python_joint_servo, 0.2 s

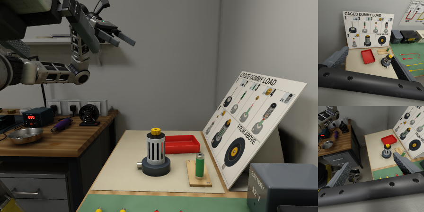R joints 59 69 -16 115 -53 81 -27, 363 -203 336, 22 82 -52, 97 -22 6, 110. L joints 73 56 -21 124 -104 92 26, 450 222 370, 79 -35 -50, -44 -90 -6, 110. Torso joints 380. Camera 485 -568 319, 11 97 -22, 99 -11 -1
right.servo_j([1.030, 1.212, -0.285, 2.011, -0.919, 1.415, -0.465])
right.gripper.move(0.110)
left.servo_j([1.278, 0.973, -0.373, 2.156, -1.818, 1.597, 0.459])
left.gripper.move(0.110)
torso.move(0.380)

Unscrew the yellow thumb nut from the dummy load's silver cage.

right.servo_j([1.051, 1.199, -0.294, 2.013, -0.914, 1.413, -0.433])
right.gripper.move(0.080)
left.servo_j([1.289, 0.968, -0.391, 2.140, -1.818, 1.599, 0.385])
left.gripper.move(0.070)
